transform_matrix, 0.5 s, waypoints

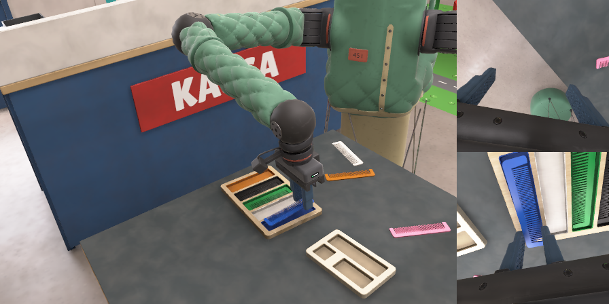R 878 -38 40, -8 6 -99, -61 -79 0, 27. L 809 428 132, 0 0 -100, 0 -100 0, 110. Camera 1636 174 685, -75 -38 -54, -39 92 -10
right matrix: 0.786 -0.612 -0.083 0.878 -0.609 -0.791 0.062 -0.038 -0.104 0.002 -0.995 0.040; gripper: 0.027
left matrix: 1.000 0.001 -0.002 0.809 0.001 -1.000 -0.001 0.428 -0.002 0.001 -1.000 0.132; gripper: 0.110

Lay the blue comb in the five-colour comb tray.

right matrix: 0.787 -0.611 -0.084 0.880 -0.608 -0.791 0.062 -0.040 -0.104 0.002 -0.995 0.026; gripper: 0.043
left matrix: 1.000 0.001 -0.002 0.809 0.001 -1.000 0.000 0.427 -0.002 0.000 -1.000 0.132
